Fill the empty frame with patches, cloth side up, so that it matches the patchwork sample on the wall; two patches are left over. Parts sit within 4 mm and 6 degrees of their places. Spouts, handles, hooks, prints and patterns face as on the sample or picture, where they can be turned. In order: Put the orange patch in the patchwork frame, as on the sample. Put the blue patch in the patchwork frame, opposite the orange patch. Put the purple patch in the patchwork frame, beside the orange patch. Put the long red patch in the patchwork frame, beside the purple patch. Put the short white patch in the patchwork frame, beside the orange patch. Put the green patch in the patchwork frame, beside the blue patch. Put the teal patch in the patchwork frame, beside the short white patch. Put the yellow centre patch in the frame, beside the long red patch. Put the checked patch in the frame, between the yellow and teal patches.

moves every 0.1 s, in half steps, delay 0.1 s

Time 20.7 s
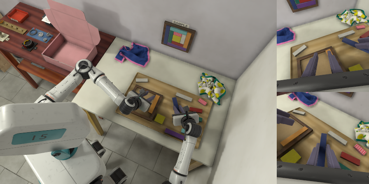C562 R556769369492569572599500511024e538749254 L518762386551567554573499432036e428713400

R423480525500520500500 L467478534500536500500
R414486528500520500500 L467480534501536499500
R413492527499522501500 L467482534501536499500
R413496527500522503500e477518541 L467484534500536500500
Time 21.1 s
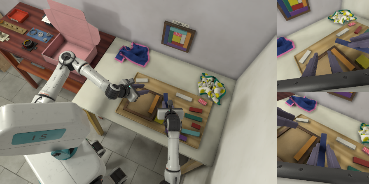C562 R536765375506569572600500493024e536751258 L510757395566566536548500412036e404712410

R411498528501522501500 L467484534500536500500e394504517
R411502528500522500500 L465486536501536499500e401506507
R414506528500524500500 L465488536501536499500
R414508528500524500500 L467488534500536500500
